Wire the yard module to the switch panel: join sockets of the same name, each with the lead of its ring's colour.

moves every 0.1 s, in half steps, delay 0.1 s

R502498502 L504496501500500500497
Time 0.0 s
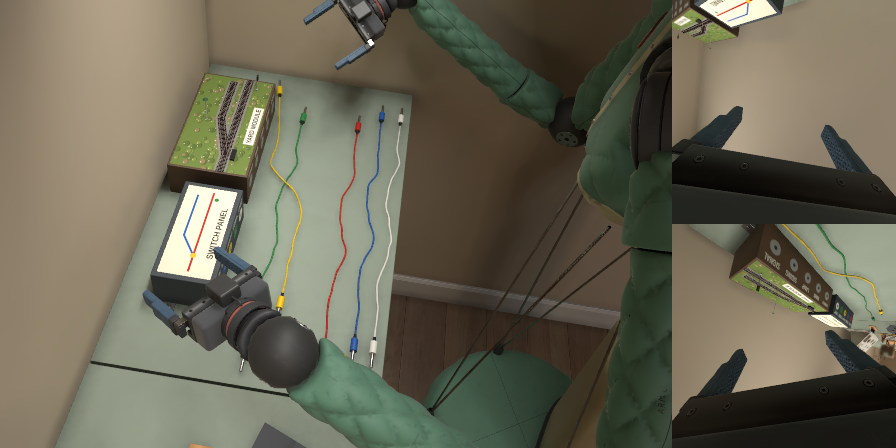C550 R517735566420541457559542431110e668768553 L466710395433526570427497432110e614732309

R501504504507504503500 L508506508498500500500
R497514505516508509489 L515520519496502499481
R492528508530514514500 L524540536483508496500
R487540513545520519487 L536560549465514491484
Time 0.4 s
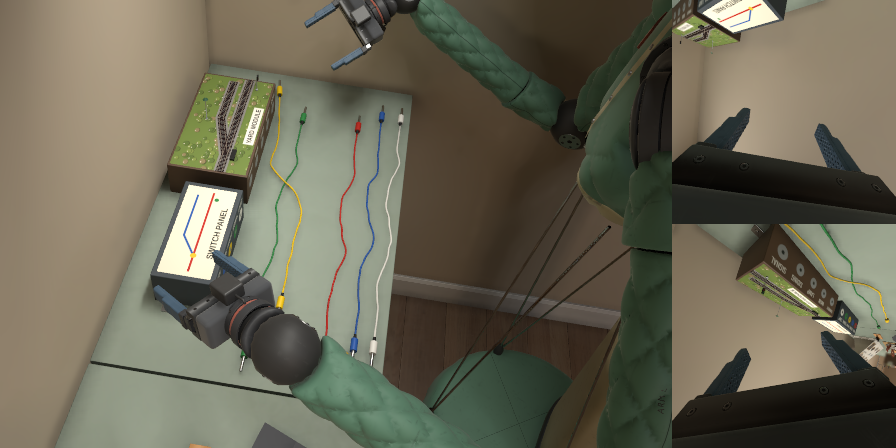C550 R516737567417542464554550433099e669769552 L468714398435529570426496433091e615732310

R484548518558522522500 L545576562452518488500
R482550520564520520484 L548582569446520486483
R478552521571518513500 L552586574443522484500
R477552526573518506482 L552584574443522484484
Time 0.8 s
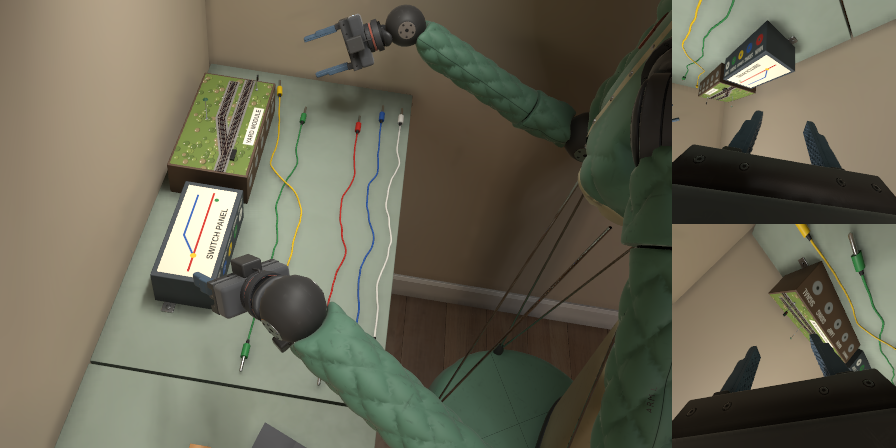C550 R512748571408538495536582456070e676771544 L477732412448559562417481448058e606722303

R475548526567516497500 L550580567445522484500
R475548526562514484500 L549574561449520485500
R476544528555514473481 L548572557452520486490e415524552
R478544530543518464500 L545568553452520486500e429558577
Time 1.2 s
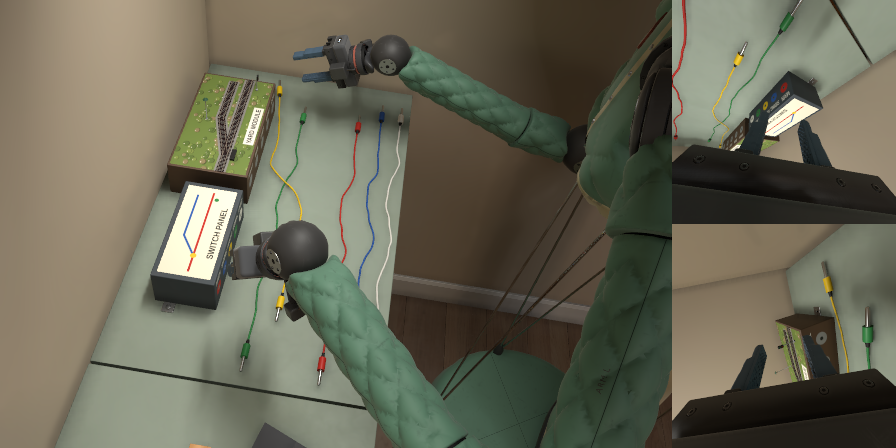C550 R505760576411539524540592497042e673773535 L487750426464585539408474471032e584713302

R480544531535522453500e412492462 L545566553452520486500e424552583
R479546533524524443500e392482475 L543566548447520485500e419542586
R481544535511526438500e379474490 L540566542447520485500e425542593
R483544533497520433500e369462509 L537560535446522486500e431540595
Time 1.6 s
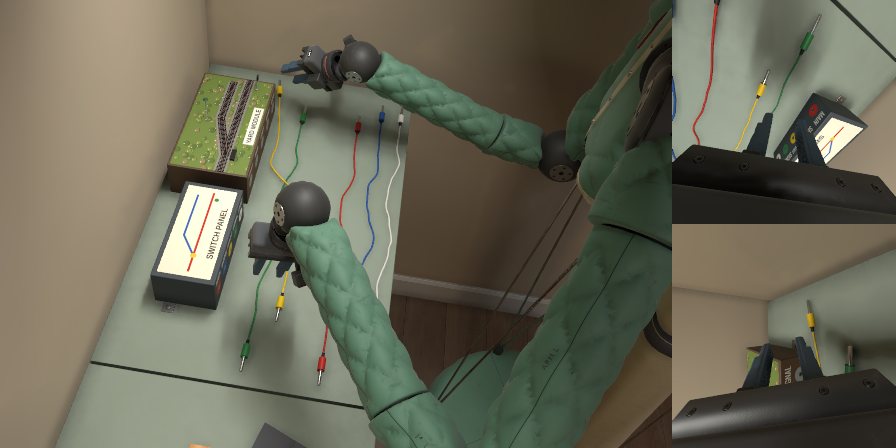C550 R500770583436560547571570508033e657771528 L496766436477597508403478495031e569723318

R486542528486510429500e369454527 L530554524447520485500
R492534520479498435500e381450537 L526548515458516487500e446516568
R497526513476490446500e404454538 L522542507469512491500e452494540
R500518508477490460500e425458533 L516530496483506496500e463484519
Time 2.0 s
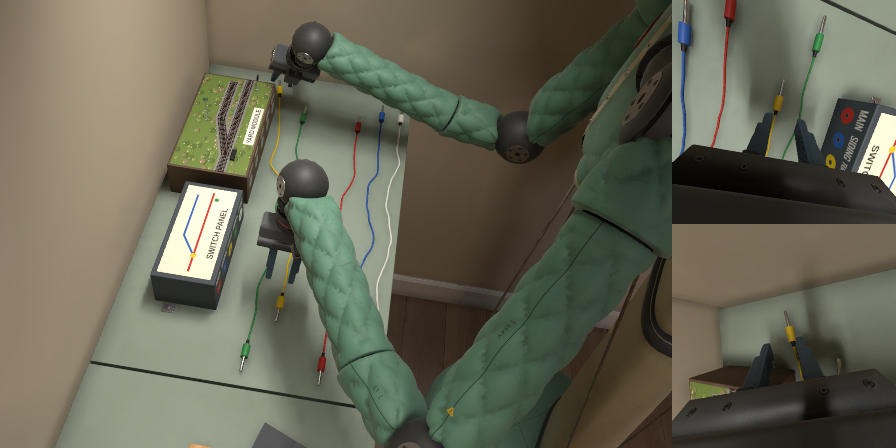C550 R496780589475587542596528500033e632763533 L501778441486596476402489515031e556730336

R503510503482492473500 L510522492494502499500e480484502
R504504501488492484500 L506512490e485484497
R502502502492494490500 L503504495e485486499
L502500500e486492503
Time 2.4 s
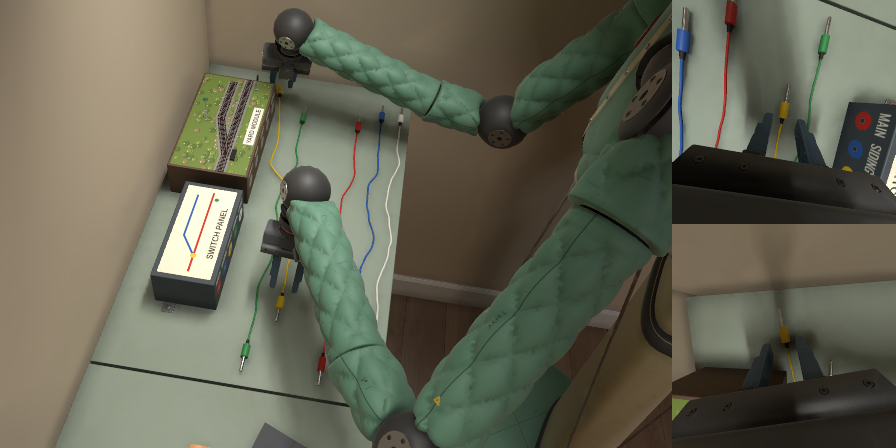C550 R496783589490595530599510504033e622757538 L503783440486595471402491517031e551725336

L500498502
hold
hold
hold
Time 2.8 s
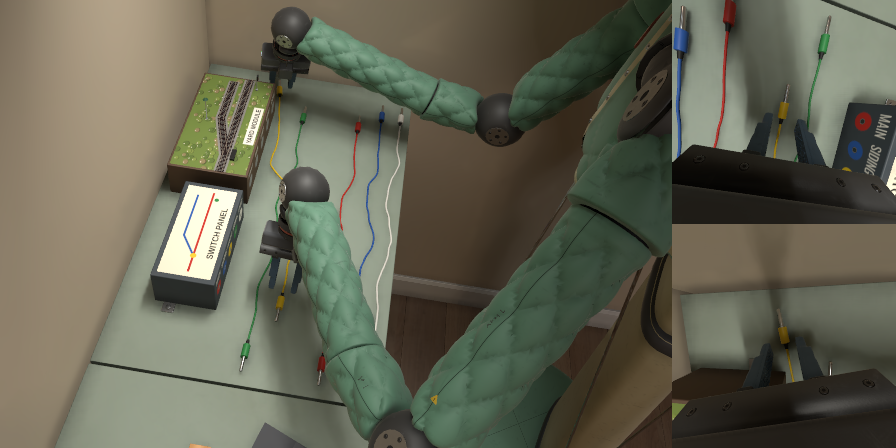C550 R496783590491595529600508505033e620756539 L502783440486595471402491517031e549724336

hold
L504496501
R504496501 L506494501
R505496503
hold
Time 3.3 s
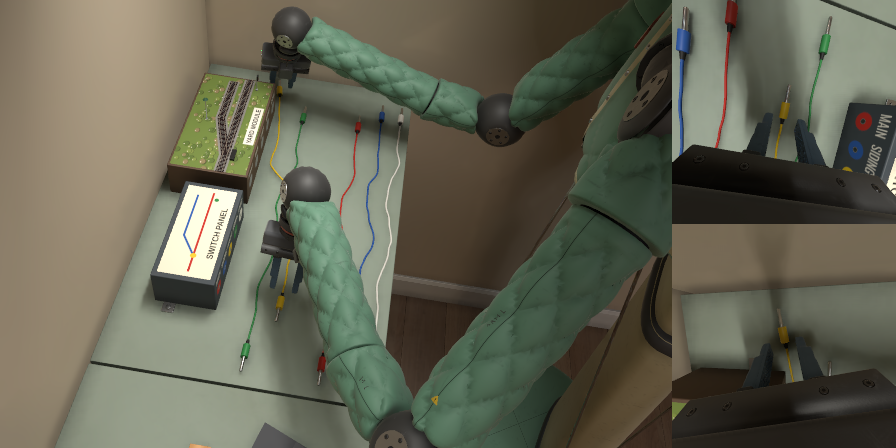C550 R496783590491595529600508505033e620757539 L503783440486595472402491517031e549724336

hold
L502498500
R502510502 L501510496500498500500e488490503
R501522504498500500500 L498522492e481480498
R500530508 L498530490502498500500e487488499
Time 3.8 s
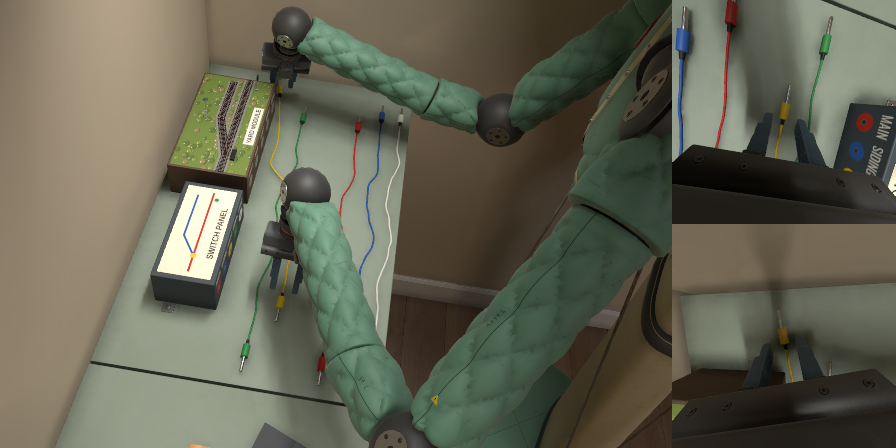C550 R496784590491595529600508504033e621757539 L503784439487595471402491517031e549723335

R498532511 L497532488
R500524510 L498524490
R501512506 L501512496
R503504503 L504504499
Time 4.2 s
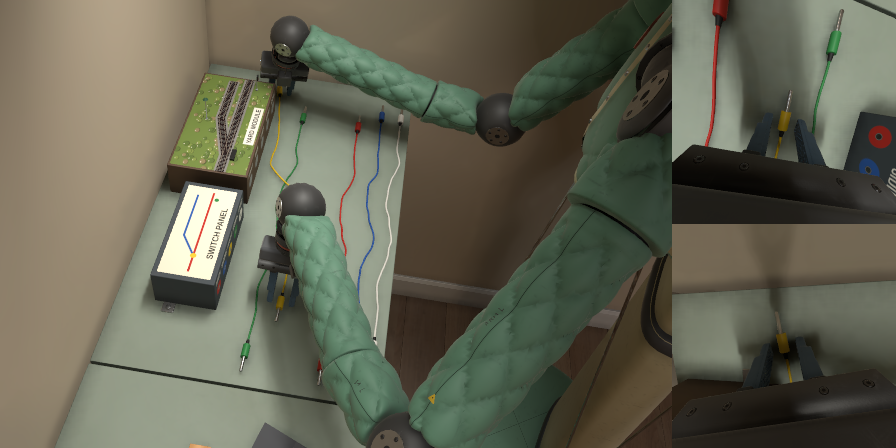C550 R496791592491596528600508504033e621757539 L502791437487595472402491515031e548721334

R504500501
R504498501500500500467 L502498502500500500468
hold
hold
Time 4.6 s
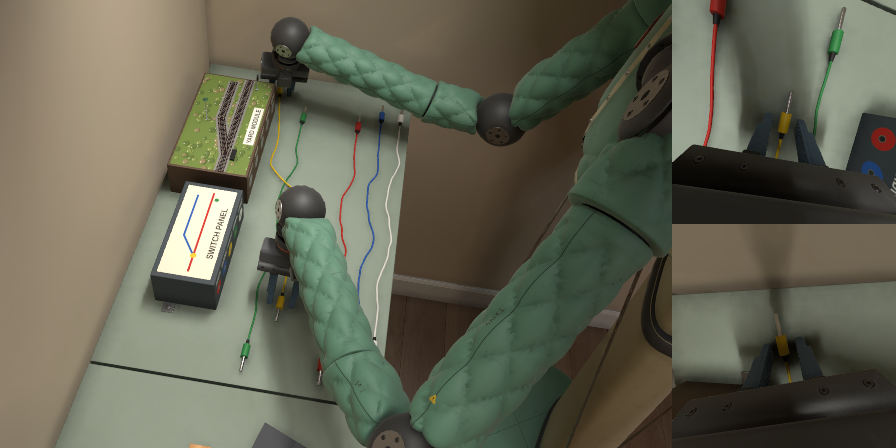C550 R496792592491596528600508504033e621757539 L502792437487595472402491516023e548721334

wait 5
L502498502
hold
hold
R508480492500498500500 L500480502500502500500
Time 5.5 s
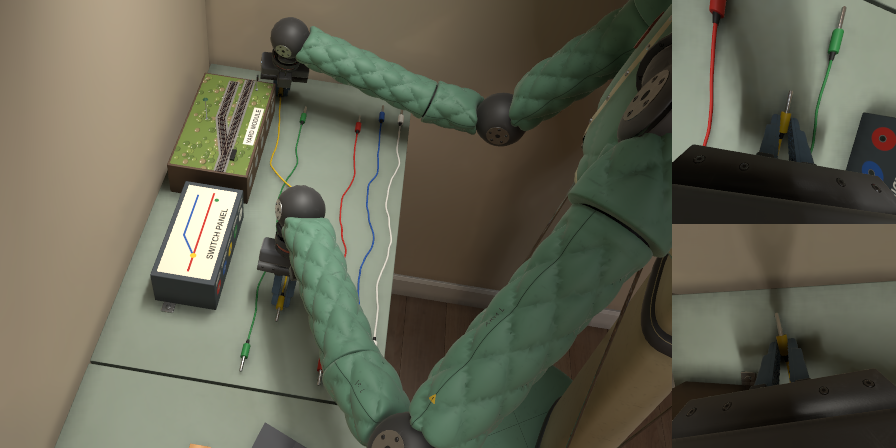C550 R496792592491596528600508504013e621757539 L502792437487595472402492516012e548721334

R516462480500494500500 L501460506500508500500
R523450450500476500500 L499448513500528500500
R531448417500458500500 L498450519498548500500
R531456391500448500500 L496456526498558500500
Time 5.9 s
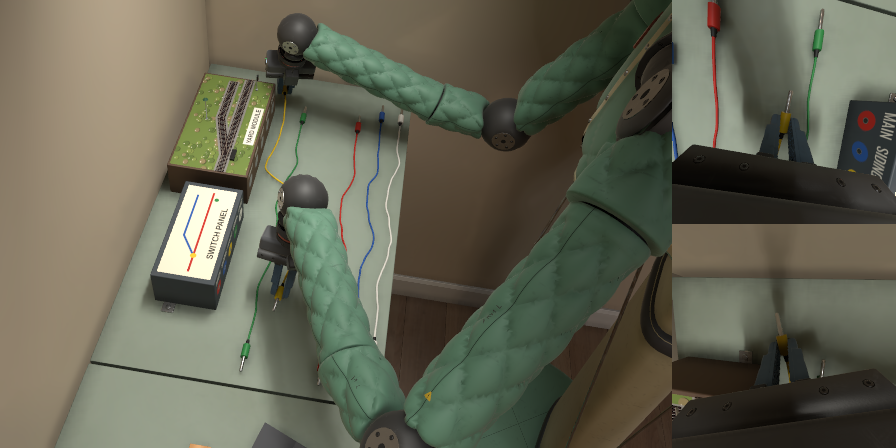C550 R499784584488596527598508517013e624759538 L501784439483595474405492530012e546718333

R527468381500448498500e536516486 L494466530500560500500
R521480376500450498500e530514487 L493476534500562500500
R519488375500450500500 L491486535500562500500
R516494371500450500500 L492494537500564498500
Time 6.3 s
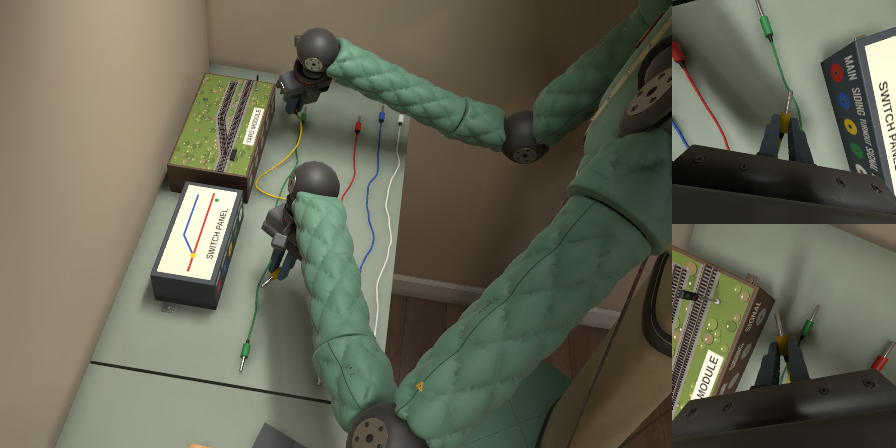C550 R505778554478595520582507557013e637765533 L499778446472595485433492574012e539710332

R513496368498448498500 L492498539500566498500
R508502371498446498500 L492504537500564500500
R504508372500444500500 L491508533500562500500
R496512380500440500500 L490510529500560500500
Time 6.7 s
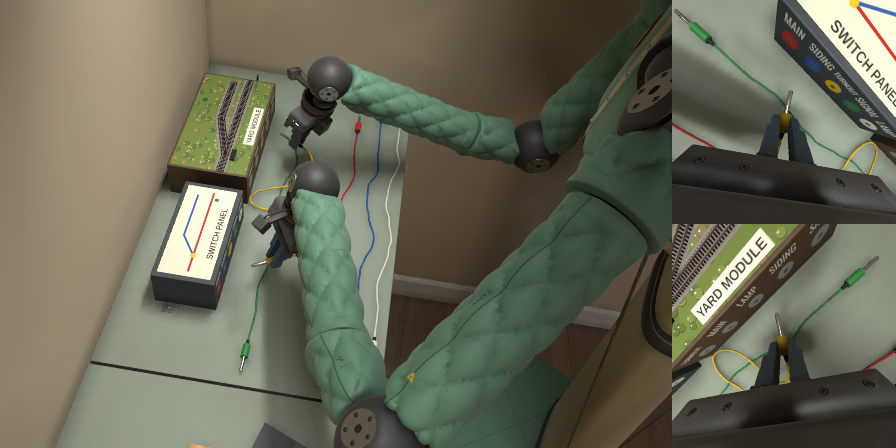C550 R506778529473596511557506582013e641767530 L497779453469595497470493595012e536707333

R486516394498440498500 L487510525500556500500
R477516423498452500500e466486514 L484510522500546500500
R472514449498464500500 L486510518500536500500
R471508474498480500500 L484508512500520500500
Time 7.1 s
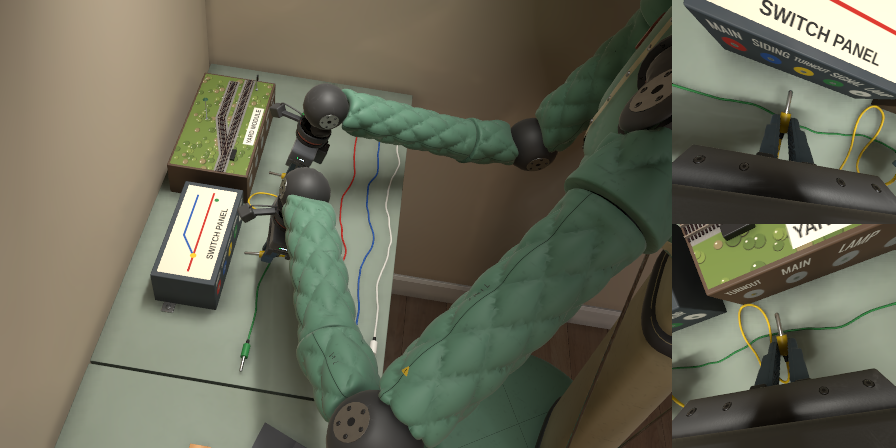C550 R502782509471596500521506598013e639766531 L493782458471595509509493599012e534703333

R477504489 L485504505500508500500
R485500497500498500500 L491500504
R492498502 L497498503
hold
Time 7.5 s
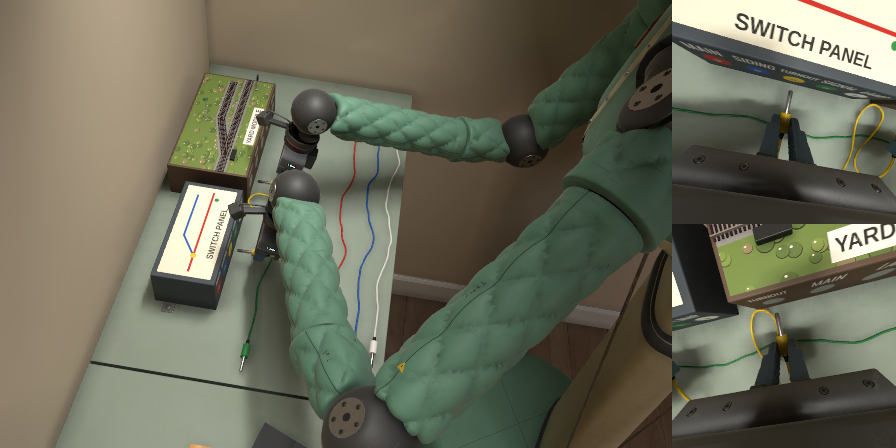C550 R497783506471596498515506599013e633764531 L490784460472595511515493599012e533703334

L502496500
hold
hold
R498496500 L498498500
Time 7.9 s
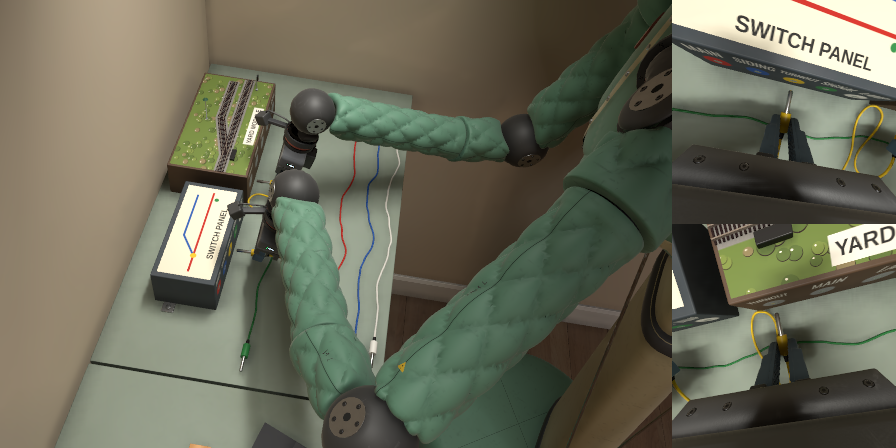C550 R497783506471596498515507599013e633764531 L490783460471595511515493599012e533703334

R494498501 L494500501
R492498502 L490498502
R493498504 L492498502
R493496504 L492496502
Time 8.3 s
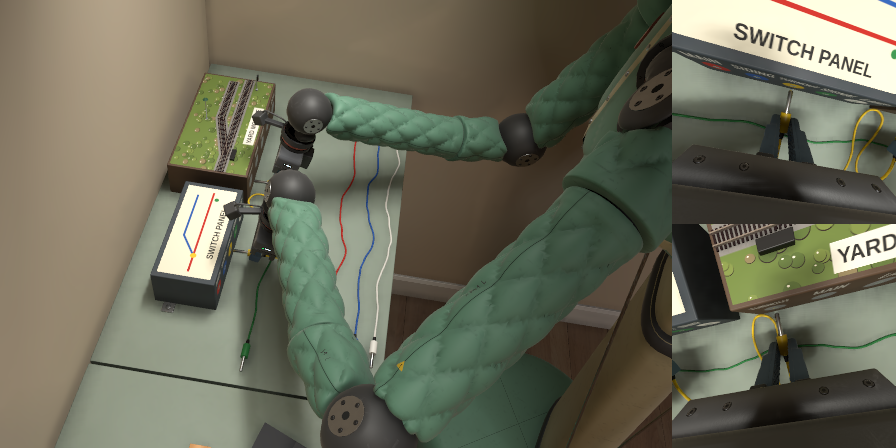C550 R495784507471596498515507599013e631763531 L487784460472595511515493599012e532703335

R492496502 L492496502
R490496502 L490496502
R488496503 L490496502
R486496503 L484498504
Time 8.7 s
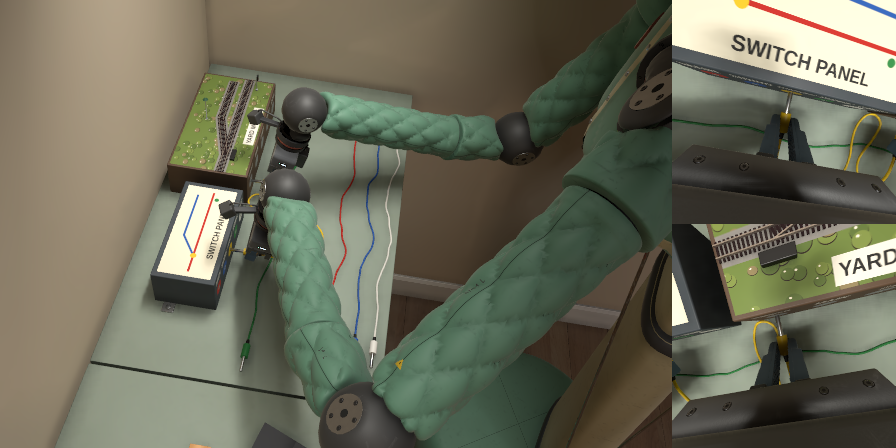C550 R493783507471596498515507599013e630762531 L486784460472595511515493599012e532703335

R482498504 L480498502
R482498504500500502500 L482496502
R482498504 L482496502e499510513
R487496505 L484496504
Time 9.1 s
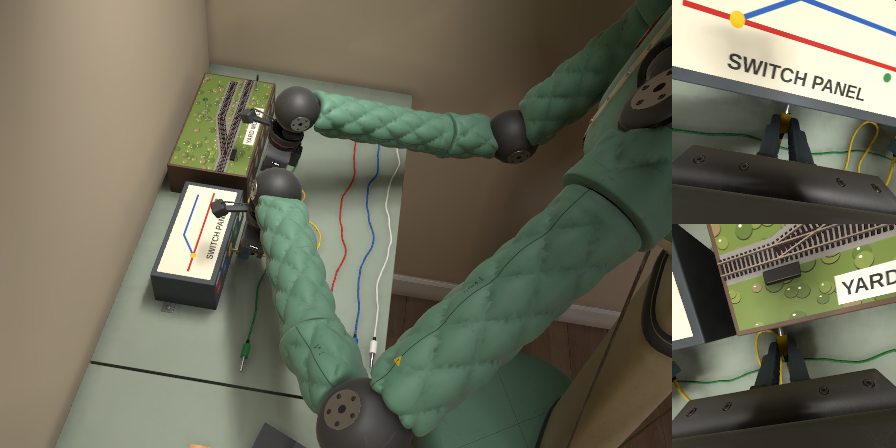C550 R489783507472596498515506599013e627761531 L482784461472595511515493599012e531703336

R489498505 L486496503
R488498503
R488498503
hold
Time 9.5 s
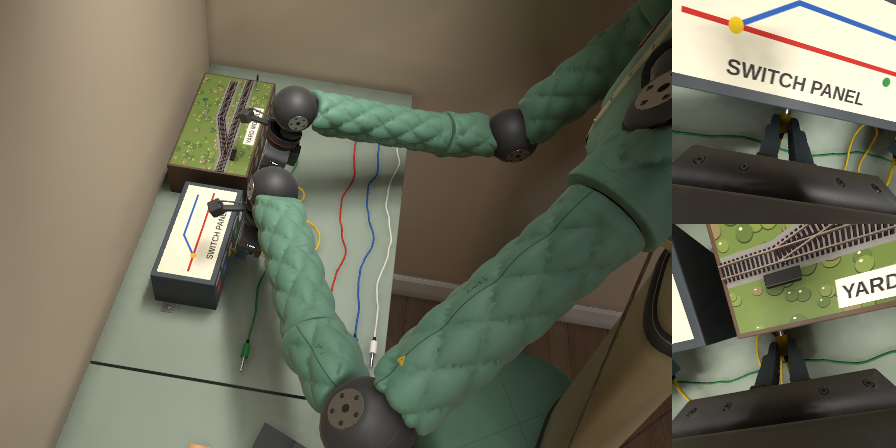C550 R489783508472596498515506599012e625760531 L481784461473596511515493599012e531704337

hold
L492498502
R497498503 L490498500
R486498503 L482498502
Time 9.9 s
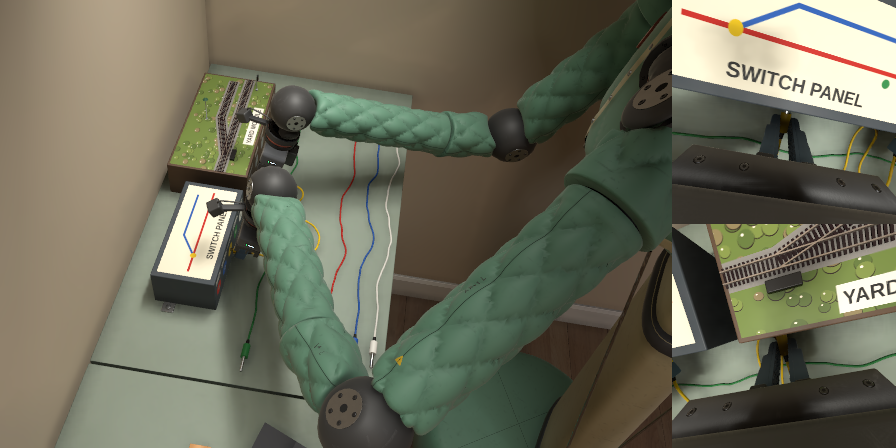C550 R488783508472596498515506599012e625760531 L481784461473596511515493599012e531704337

R479496505 L474496504
R480496504 L476496503
R482496504 L482498502
hold
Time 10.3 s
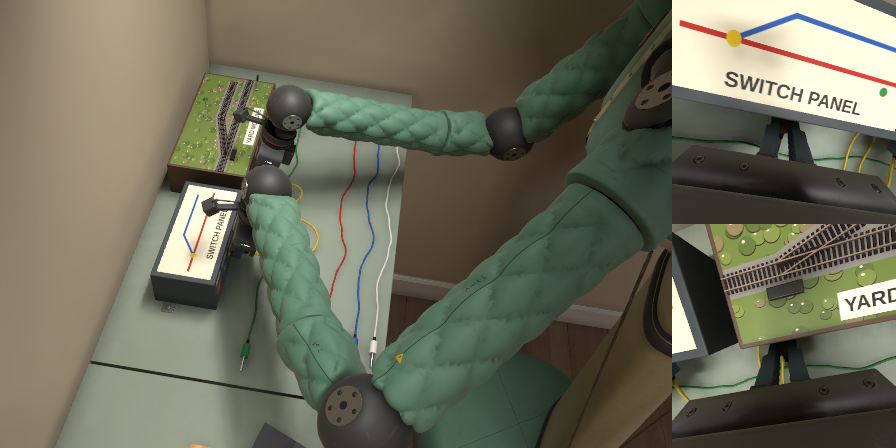C550 R487783508473596498515506599013e623759530 L479784461474596511515493599012e530704338

hold
R498496502 L498498500
R510498500 L510498498
hold
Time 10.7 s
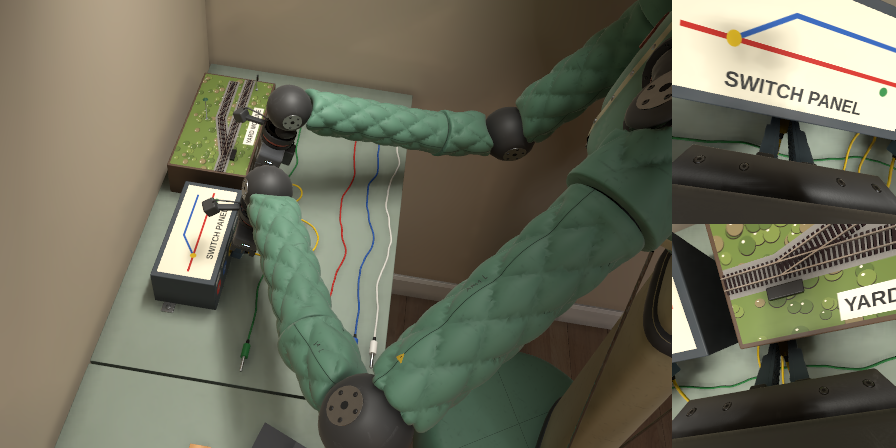C550 R487784508472596498515507599012e624759531 L479784461473596511515493599012e531704338

R506496501 L506498499
hold
hold
R502496502500500500519 L502498500500500502519
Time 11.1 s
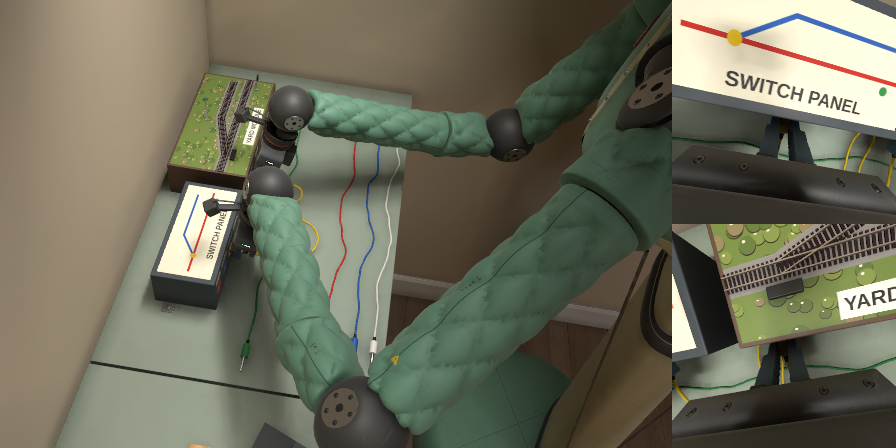C550 R487784508471596498515507599012e624760531 L479784461472595511515493599012e531704337

hold
L502496500
R502492502500502502500 L502492500498498502500
R507478505500504502500 L505478497498494502500
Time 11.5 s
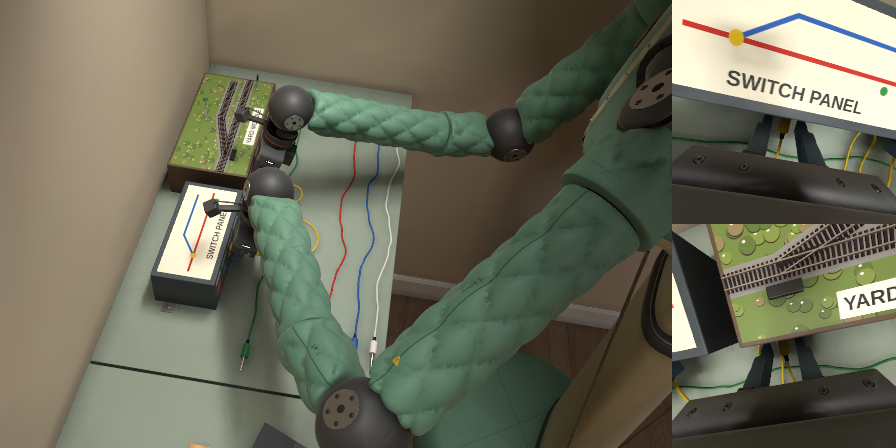C550 R487783508471596498515507599031e624760531 L479784461472595511515493599031e531704337

R514464509500510500500 L512464491500490500500
R519458522500530500500 L514458480500472500500
R523460538500548502500 L513460468500452502500
R526466554501558504500 L512466454500440502500
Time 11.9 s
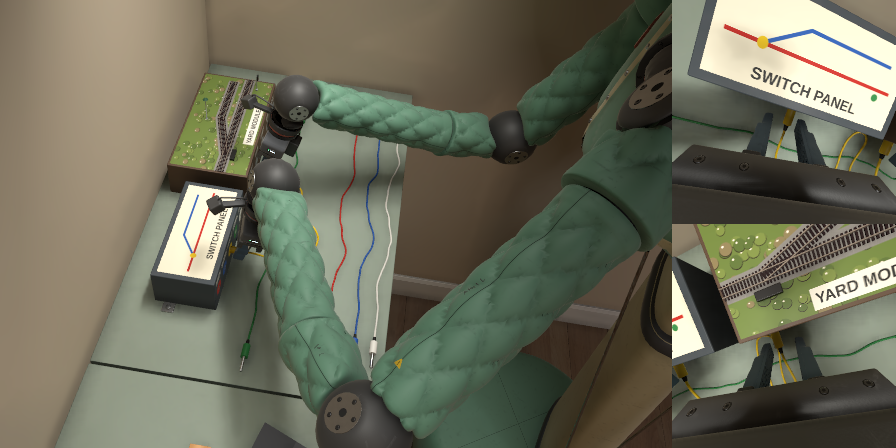C550 R489776512471596503531507595031e625760529 L481777458470595506499493600031e531702335

R531478565500562502500 L514476446500438500500
R534488576502566502500 L515486439500436500500
R535494582502566502500 L514494433500436500500
R538502588500566502500 L514502427500434500500
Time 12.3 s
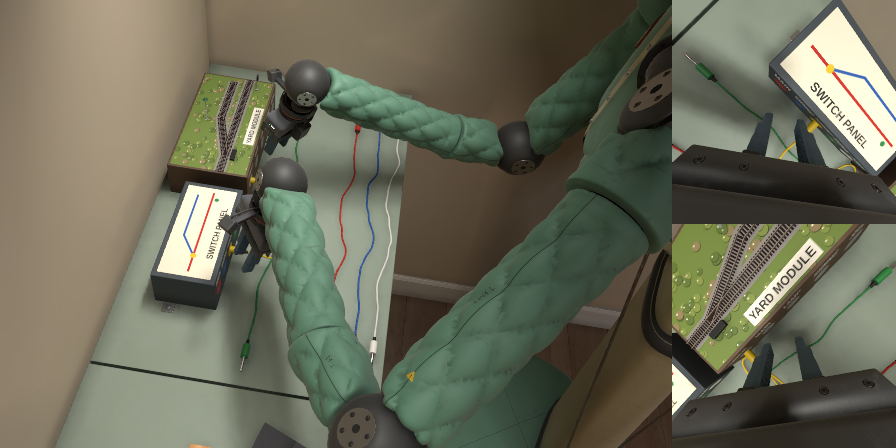C550 R496773526474595517571507570031e629763524 L483773445470595493453492588031e534701331

R539508590500566502500e502502489 L514506427500434502500
R539514592502566502500 L516512427500434502500
R536516586502564502500e493498495 L513514431500438500500
R535520580502562502500e491496504 L512518434500438500500
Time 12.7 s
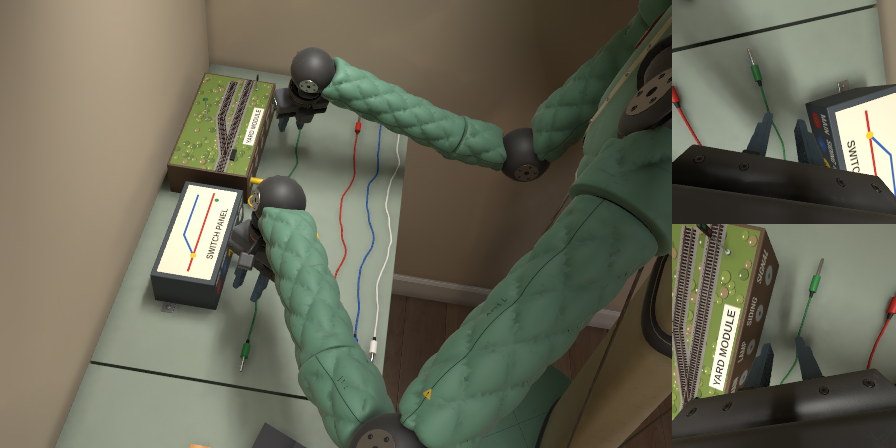C550 R504775545484595528595508529031e632764520 L486775429477595480417491556031e540701324

R530522571502558502500e486494503 L512520442500442500500
R523520558502546502500e485494499 L509520451500454500500
R519520549500534502500 L509522457498466502500
R514518536500518500500 L505518468498480502500
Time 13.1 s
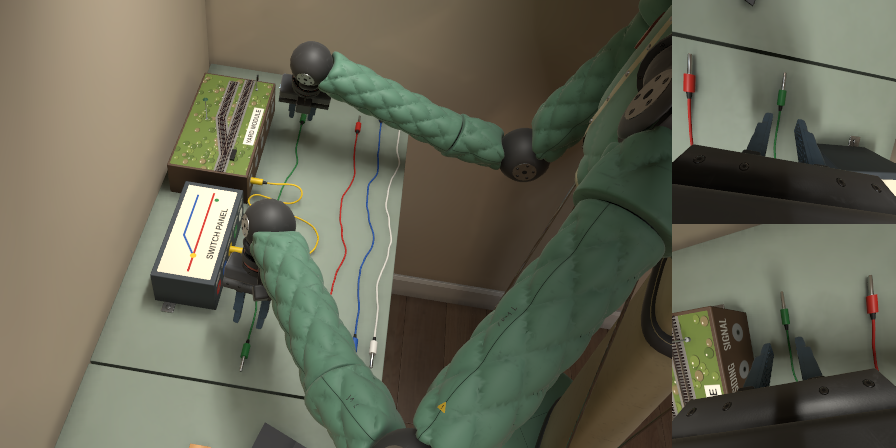C550 R509781561495594533599509487031e632764520 L488781416486595472402491517031e545700319

R511512522 L504512481500494500500
R507506515 L502506489
R504502507 L503502495
hold
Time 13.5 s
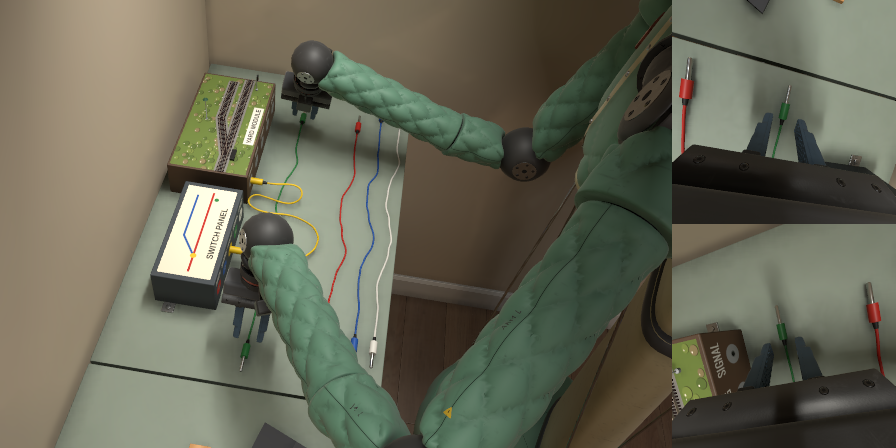C550 R511783564497594533598509485031e632764521 L488784413487595472401491514031e546699317

L502498500
hold
hold
R502510508 L502508498
R501522514 L501520494
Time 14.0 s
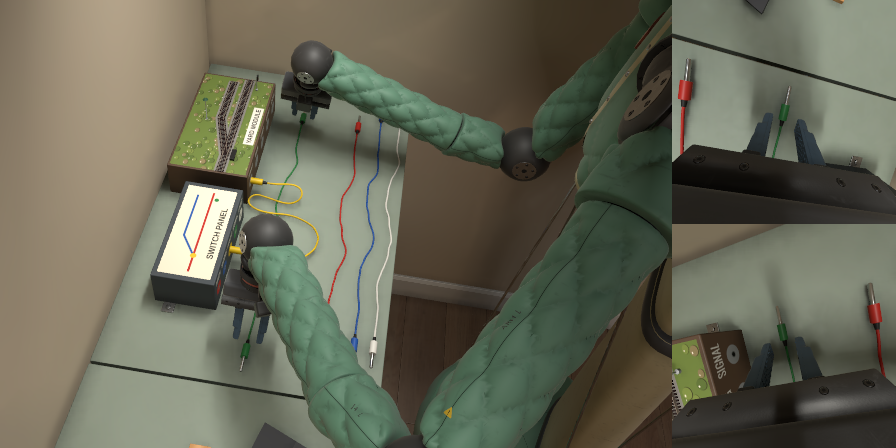C550 R510784565497594533598509485031e632764521 L488785412487595472401491514031e546700317

R502530516 L500528492500502500500
R501530514 L498528492
R502524510 L499520494
R501514506 L500512498
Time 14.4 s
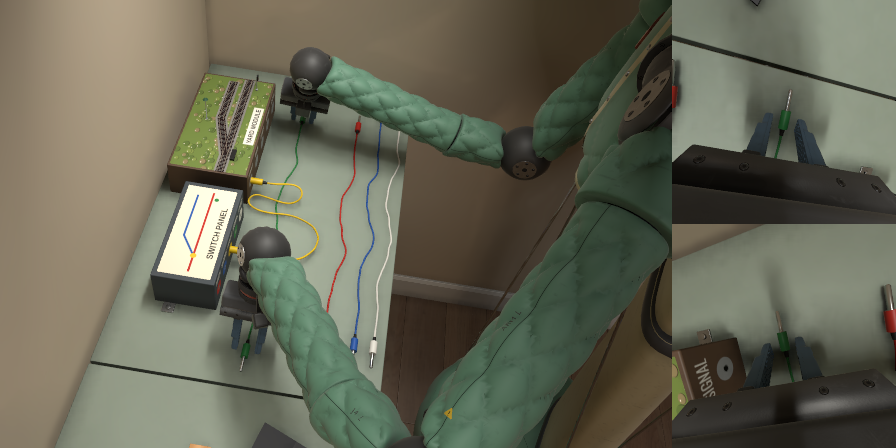C550 R510791568497594533598509485031e633765522 L487791410487595472402491515031e547701317

R503504503 L502504500
L502498500
R502500502500500500469 L502498500500500500469
hold
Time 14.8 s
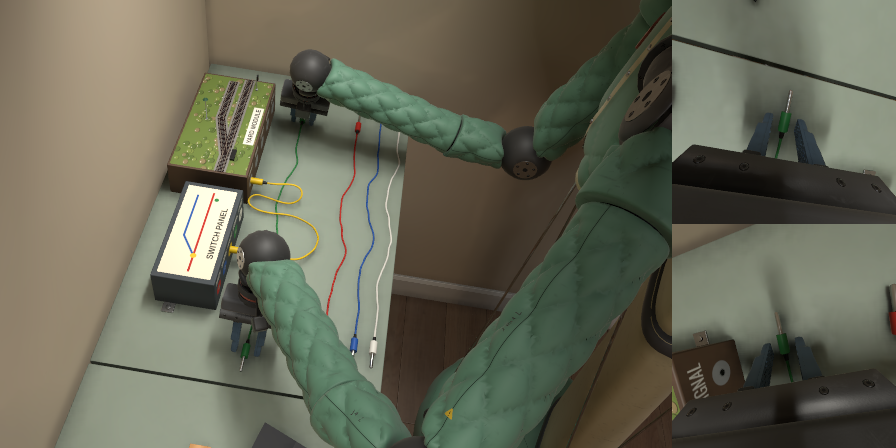C550 R510792568497594533598509485031e633765522 L487792410487595472402491515031e547701318

hold
hold
hold
hold
R502478502 L503478503
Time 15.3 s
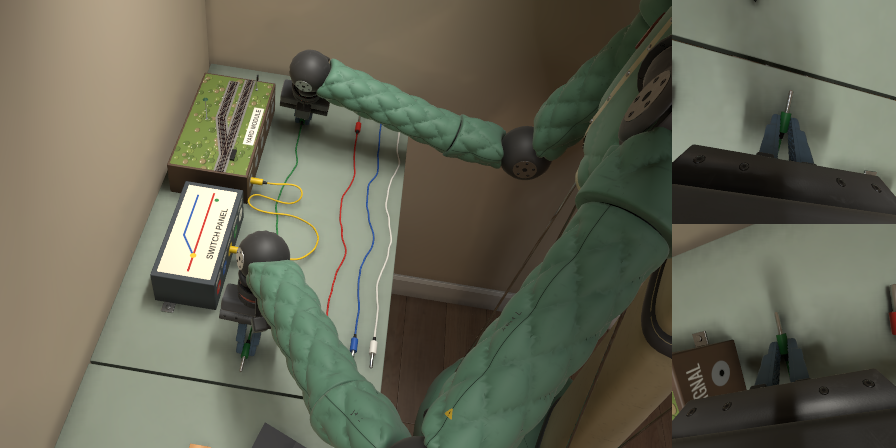C550 R510792568497594533598508485012e633765522 L487792410488595472402492515012e547702318

R502454502500496502500 L505456511500506500500
R502424502502480500500e490492529 L507438529500524500500
R506402501503462497500e493492549 L511430551500544500500
R506404499503446495500e497492558 L516436570500558500500
